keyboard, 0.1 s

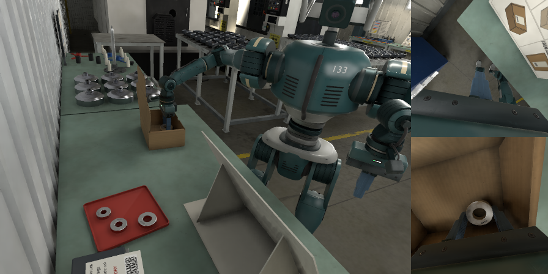R -136 580 1110, 0 100 -1, -36 1 93, 56. L 424 403 498, -1 100 0, -87 -1 50, 0. Base. Camera 1454, 4 49 87, 100 -9 0

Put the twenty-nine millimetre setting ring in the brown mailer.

R> f1 x8
